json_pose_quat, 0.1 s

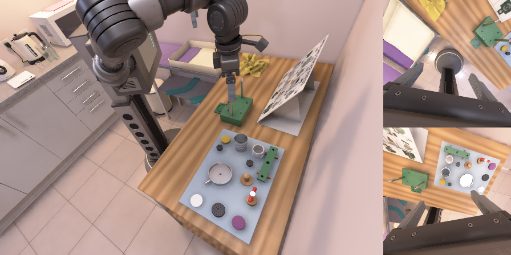R 501 -361 378, 0 0 -100, 0 -100 0, 110. L 368 122 413, 0 0 -100, 0 -100 0, 110. Camera 484 -845 766, -19 63 -76, 98 7 -19
{"right": {"position": [0.501, -0.361, 0.378], "rotation": [0.000, 1.000, 0.000, 0.000], "gripper": 0.110}, "left": {"position": [0.368, 0.122, 0.413], "rotation": [0.000, -1.000, 0.000, 0.001], "gripper": 0.110}}

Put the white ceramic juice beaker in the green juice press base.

{"right": {"position": [0.501, -0.362, 0.377], "gripper": 0.107}, "left": {"position": [0.367, 0.122, 0.413]}}
